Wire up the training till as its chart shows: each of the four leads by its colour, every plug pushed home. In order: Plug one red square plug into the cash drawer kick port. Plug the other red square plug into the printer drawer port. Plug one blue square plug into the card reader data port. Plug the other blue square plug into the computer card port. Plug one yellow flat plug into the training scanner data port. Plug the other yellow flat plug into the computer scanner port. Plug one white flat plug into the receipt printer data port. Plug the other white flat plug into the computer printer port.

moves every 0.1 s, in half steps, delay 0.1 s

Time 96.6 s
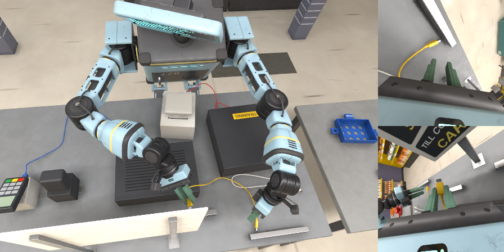C559 R509714304551563441418557490016e415684376 L567738297471591470437458435025e588688391

hold
L498500501
hold
hold
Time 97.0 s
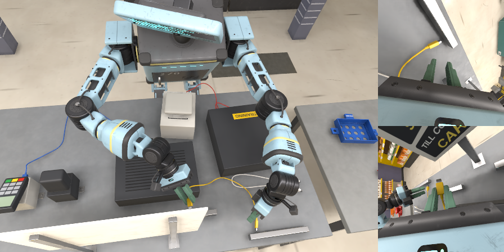C559 R509714304551563441418557490016e415684376 L567739297471591470437458435025e588689391

R501490514
R502476532
R503454557
R503438580
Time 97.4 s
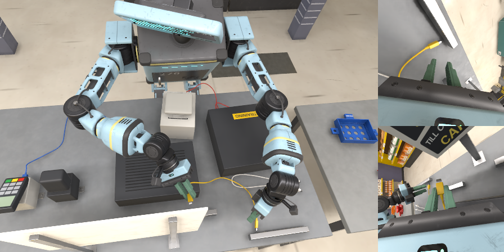C559 R509710308551563441418557490016e414683376 L567739297471591470437458435025e588689391

R505426595e480452510
R505422601
R507420605
R504424604501500502500
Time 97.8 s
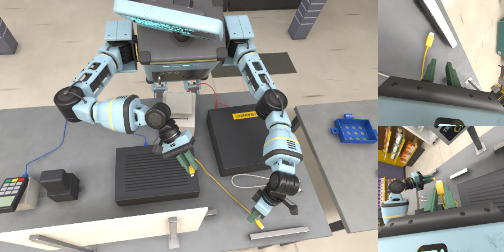C559 R511694329551562441419557490016e409674378 L567739297471591469437458435025e588688391

R504424599e502444510
R505432590e506444510
R505450567e508454510
R503466542e505470507
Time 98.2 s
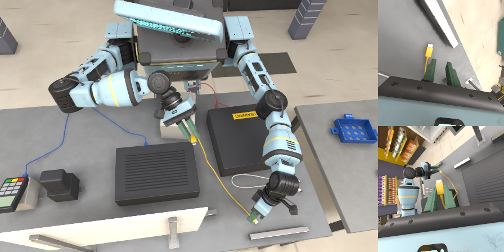C559 R512679349551562441419557490016e409664380 L567739297471591470437458435025e588689391

R501486519
hold
hold
hold
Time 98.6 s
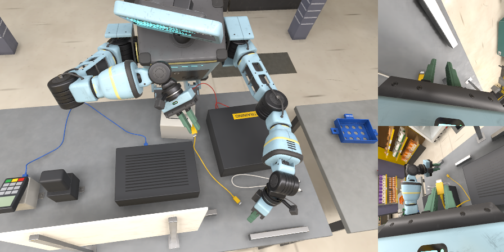C559 R512676353551563441419557490016e410660381 L567739297471591469437458435025e588689391

hold
hold
hold
hold
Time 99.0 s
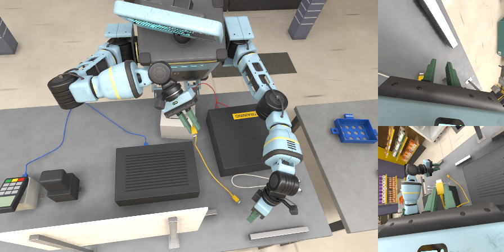C559 R512676353551563441419557490016e410660381 L567739297471591469437458435025e588689391

hold
hold
hold
hold
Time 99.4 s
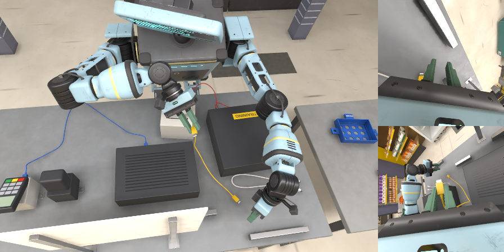C559 R512676353551563441419557490016e410660381 L567739297471591469437458435025e588689391

hold
hold
hold
hold
L498498505500500496500
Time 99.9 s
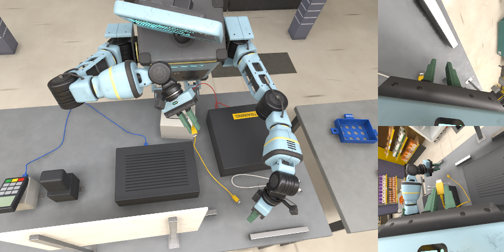C559 R512676353551563441419557490016e410660381 L567739297471591469437458435025e588689391

L494496511500500489500
L488492524498498479500e540480514
L482490537497496469507e544468515
L478488547497496460500
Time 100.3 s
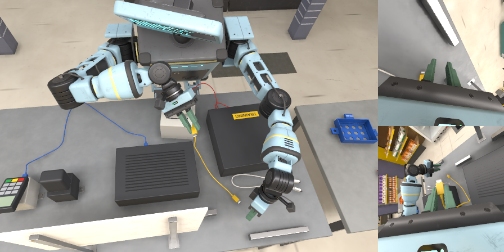C559 R512676353551563441419557490016e410660381 L565738300479593469434463435025e593687393

L475486551498498456500
L475484551497498454500
L475488551498496456500
L477502546500496461500
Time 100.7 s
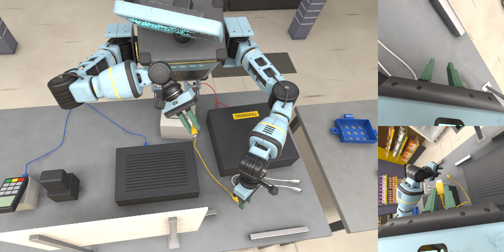C559 R512676353551563441419557490016e410660381 L561735311510593466427483434032e597679395

L482516537500496468500
L489524521499498481500
L496526506
L500518500
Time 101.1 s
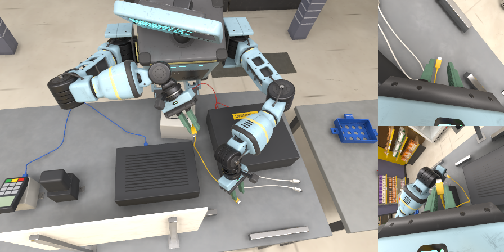C559 R512676353551563441419557490016e410660381 L557737318532588465427499432032e593677393

L500506500
hold
hold
L499512503496500495500e498496501
L499526503490500491500
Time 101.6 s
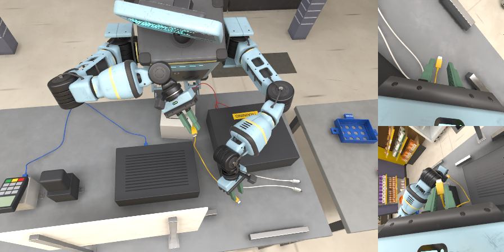C559 R512676353551563441419557490016e410660381 L557739318532588465427500432032e593678393

L497536503489502489500
L498544505489500489500
L498540505
L498530501497500497500
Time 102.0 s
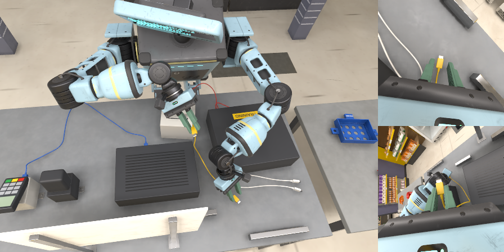C559 R512676353551563441419557490016e410660381 L557747319538583459427500432032e591680392

L499528503
L500522504496500500468
hold
R501498502
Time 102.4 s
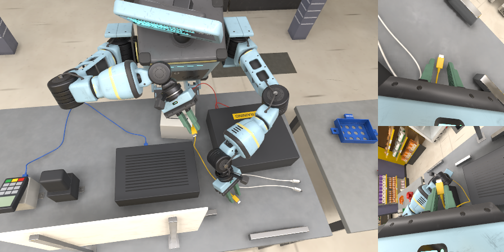C559 R512676353551563441419557490016e410660381 L556749319539583461426503433028e590682392

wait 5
R502500499
hold
R502500499
hold
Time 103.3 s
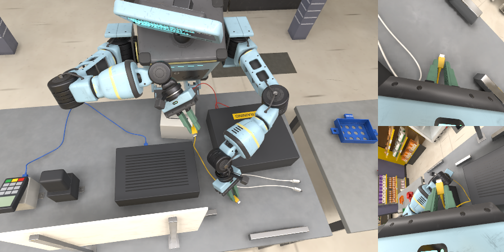C559 R512676353551563441419557490016e410660381 L556749319538584461426503433016e590682392

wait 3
Le512524504
Le515536505
R497500497499500503500 L501506502
R484504493500498504500 L501492502
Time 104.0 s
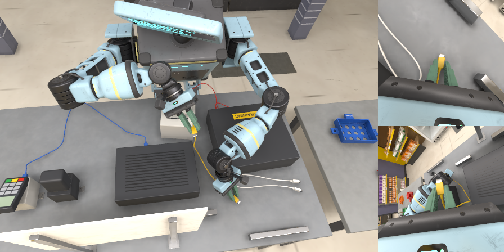C559 R512676353551563441419557490016e410660381 L556749319538584461426503433016e591685392

R466512485498496507500 L496472506
R447520475496496512500 L487446511
R429528468494494517500 L472430517
R417534459493492520500 L453432527
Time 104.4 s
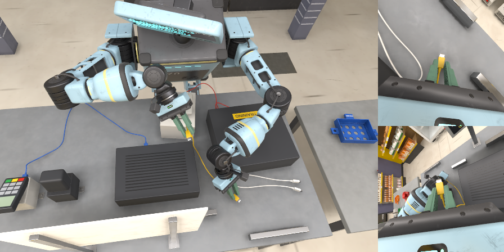C559 R506678349549565441416552488016e405662382 L555743320539582458426500433016e592683393

R412538455493492520500e433518533 L431438538
R407536455494492522500e437516536 L417438545
R405536455494492522500 L409438553
R406538453494492524500 L405440554
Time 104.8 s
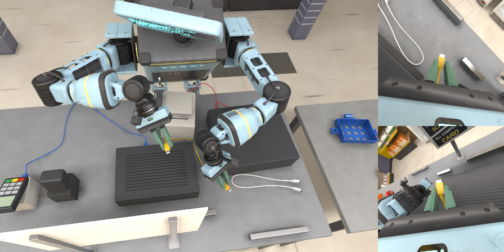C559 R487686340542569441410538480016e391667389 L542729328539582457426500433016e587676391

R408538452494492524500 L405440552
R406538453494490522500 L405440554e430450497
R407538455494490522500 L405440554e425454499
R410534456494492522500 L403440555e423468502
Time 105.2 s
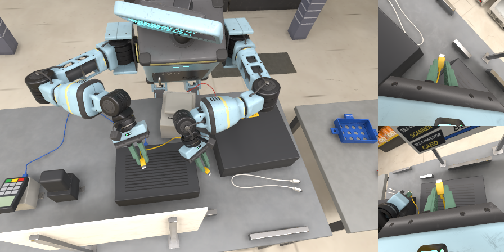C559 R466694330534573441406521472016e381672396 L522716340539582458426500433016e573668389

R415532458495492521500 L407444554e420472505
R420532460497492520500 L414446549e423468511
R436524467498494516500 L430454540498500501500
R454518477498496511500 L451470528
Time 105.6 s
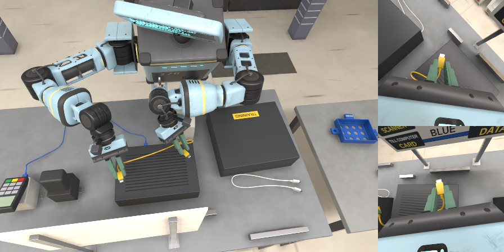C559 R447701322526576440406506466016e375676402 L502704352539582458426501433016e556660391

R475510486498496507500 L472484515e473506502
R491504495
hold
R500500500
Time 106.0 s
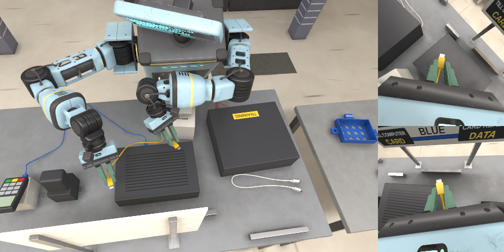C559 R441704318524577441407500463016e373677403 L494699356539582457426500433016e550660392

L500500500
hold
hold
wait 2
R498500501 B497499497
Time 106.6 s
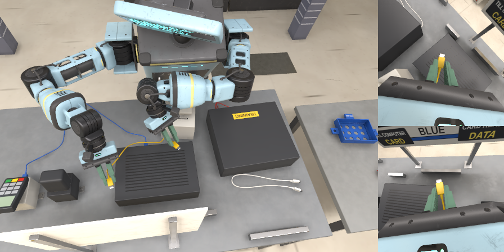C559 R441704318524577440407500463016e373677403 L495699356539582457426500433016e550660392

B487495487
B473490472
B459485457
B450481448
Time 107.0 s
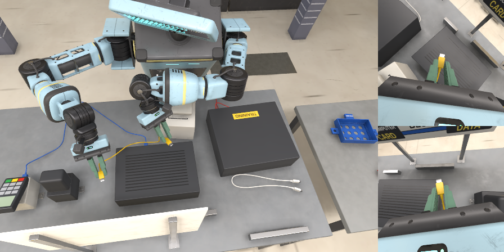C559 R428705328520577440405500468016e368677413 L484700362536582456423500437016e544660395

B447480445
B450482448
B458485456
B469488468
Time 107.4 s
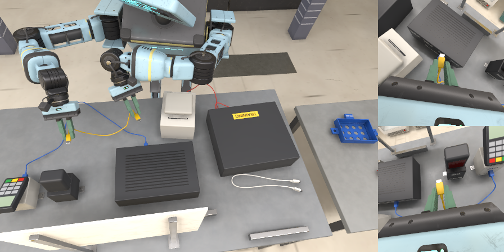C559 R394704364511577437401500484016e348677456 L455699389529581450413500450016e519660410

B484494482
R502504493
hold
hold
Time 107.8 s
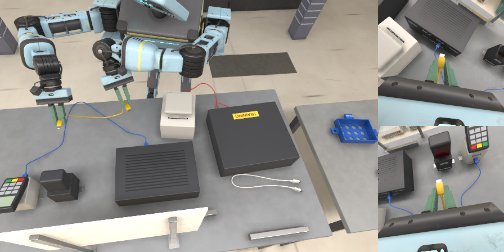C559 R386704375508577436401500488016e343677474 L448699396527581448411500454016e510660417

hold
L498496505500500500500
hold
hold
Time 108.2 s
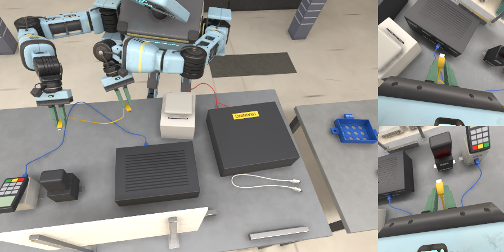C559 R386704374507577436401500488016e343677473 L448699396527582449411500454016e511660416

hold
hold
hold
R500502500 L499500498
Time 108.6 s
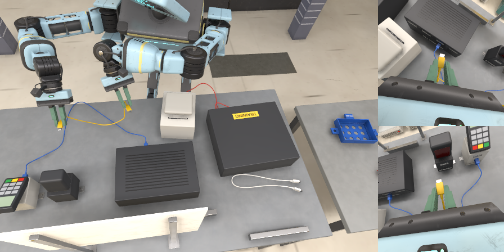C559 R386704374507577436401500488016e343677473 L448699396527582449411500454016e511660416

R500514496 L499500492
R498530490 L498500484
R496558478 L497500475
R495582470 L497500469e495512498
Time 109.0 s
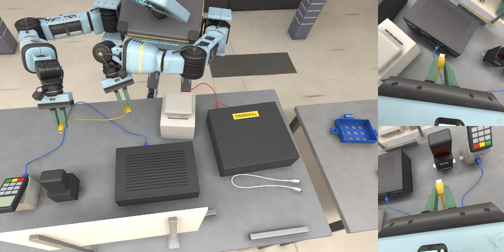C559 R386709372507577436401500488016e343678473 L448699394527582449411500454016e511660416

R495598465 L495500459e494522496
R494604464499500498500 L493500454e488530496
R495598465 L495502459e490526497
R498588468 L497502469e490526497
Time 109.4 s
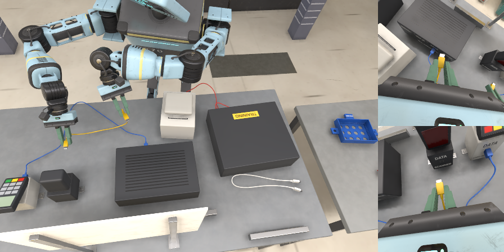C559 R384730365508577437401500488016e345685469 L446699385527582450411500454016e509664416

R499562477 L499500481
R500538485
R502518493 L500498500
hold
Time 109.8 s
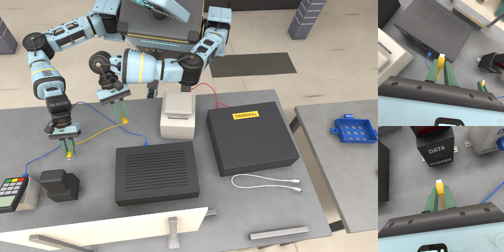C559 R384742360508577436401500488016e347691464 L446699381526582449411500454016e508667416

hold
hold
R498502484
R498504467
R498504451e525498465
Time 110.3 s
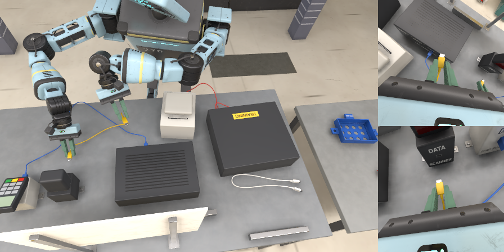C559 R384742359508577436401500488016e348691463 L446699382526582449411500454016e508667416

R497504443e531498458
R496504446e530504462
R497504460e524502469
R499500477e514502486
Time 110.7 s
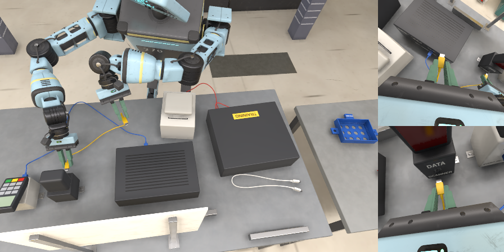C559 R384744348508577437401500488016e354692455 L446699381526582449411500454016e508667416

Re505502496
hold
R501502502500498500500
hold
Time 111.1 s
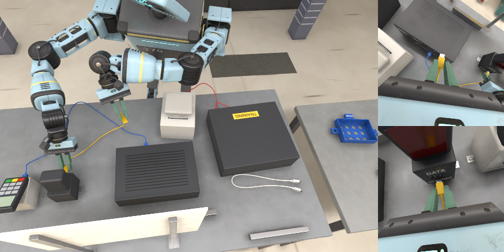C559 R383744345508577436401500488016e356692453 L446699382526582449411500454016e508667416

hold
R500500494
R502500489
R502500484
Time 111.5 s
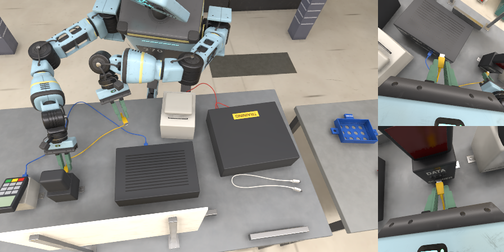C559 R383744345508577436401500487016e356692453 L446699382526582449411500454016e508667416

R502500484
R502500484
R503498481
R503498475
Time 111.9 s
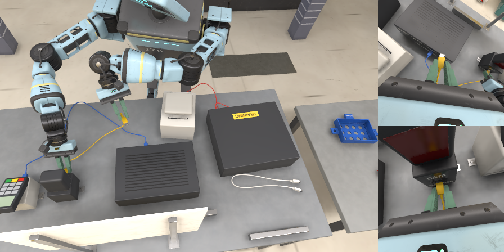C559 R384744342508577437401500487016e359692450 L446699382526582449411500454016e508667416

R504500471
R504500477
hold
hold
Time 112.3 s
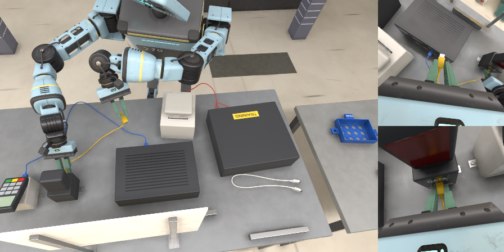C559 R384744341508578438401500488016e361693448 L446699382526582449411500454016e508667416

R502500478
hold
R503500480
R501500491
R499498503
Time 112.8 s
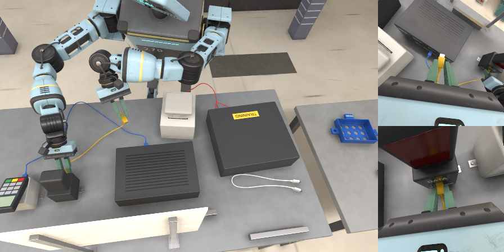C559 R384744341508578438401500488016e361693448 L446699382526582449411500454016e508667416

R500498504
hold
R501498504
hold
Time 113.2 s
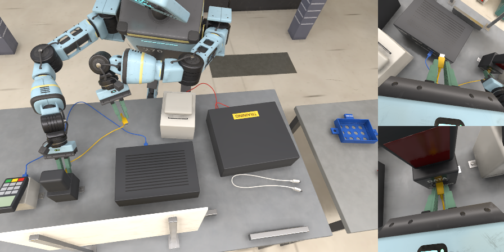C559 R384744341508577437401500487016e359693449 L446699381526582449411500454016e508667415

R501498504500500500518
R501498502
R500500500
hold
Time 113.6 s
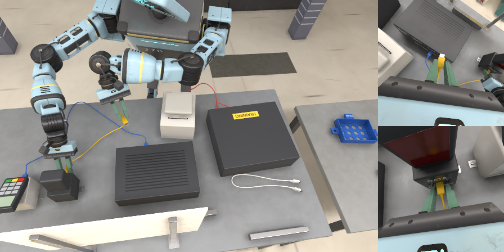C559 R384744341508577436401500488031e359693449 L446699381526582449411500454016e508667416

R500500500 L500502500
R498488507 L498512501500506500500
R497474514 L499524503503514501500e516500492
R498460522 L500548504504524500500e534498487
